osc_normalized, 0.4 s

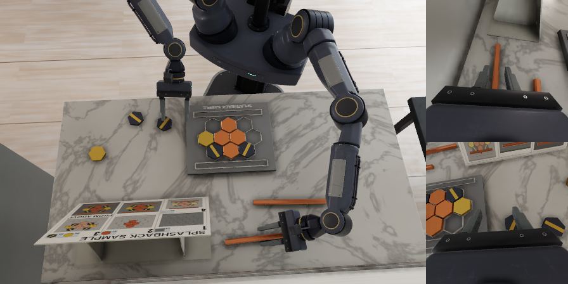R 493 -105 76, 69 29 -66, 38 -93 0, 66. L 731 309 54, 40 -67 -62, -86 -52 0, 33. Base. Camera 897 208 1091, -34 -15 -93, -41 91 1

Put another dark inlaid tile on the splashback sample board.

[-0.011, -0.255, -0.125, -0.017, 0.034, -0.049, -0.21, 0.000, -0.002, 0.001, 0.000, 0.000, 0.000, 0.39, 0.000, 0.000, 0.000]
